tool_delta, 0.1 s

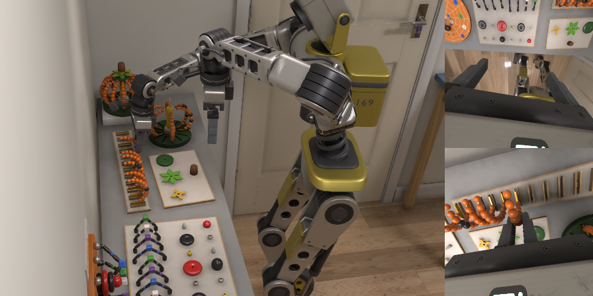R -212 1062 1419, -11 99 -11, -25 7 96, 14. L 13 753 1106, 0 100 0, -2 0 100, 110. Base. Camera 1160, 3 60 80, 100 -5 0

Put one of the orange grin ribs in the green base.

R483500478498501510486 L500500500 B500500500
